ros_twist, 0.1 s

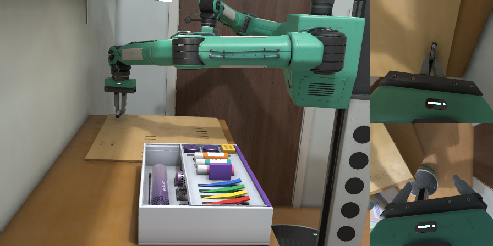R 458 -254 241, 0 0 -100, 0 -100 0, 110. L 750 41 50, 1 1 -100, 100 2 1, 11. Base. Camera 338 1508 448, 11 -95 -28, -99 -12 5

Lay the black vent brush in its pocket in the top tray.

right_twist: {linear: {x: 0.000, y: 0.005, z: 0.002}, angular: {x: 0.00, y: 0.00, z: 0.00}}
right_gripper: {position: 0.110}
left_twist: {linear: {x: -0.147, y: 0.203, z: 0.063}, angular: {x: 0.01, y: -0.01, z: -0.57}}
left_gripper: {position: 0.009}
cmd_vel: {linear: {x: 0.000, y: 0.000}, angular: {z: 0.00}}
